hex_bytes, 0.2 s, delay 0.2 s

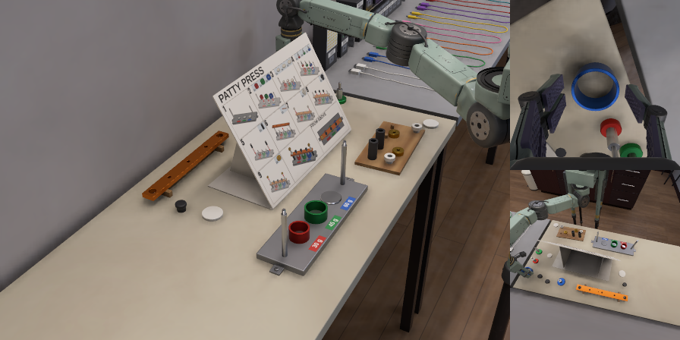R 80 857 1750, 0 100 0, 83 0 56, 76. Base. Camera 1756, -2 56 83, 100 4 0

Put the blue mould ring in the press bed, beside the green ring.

8027FE81680080080074D800800800
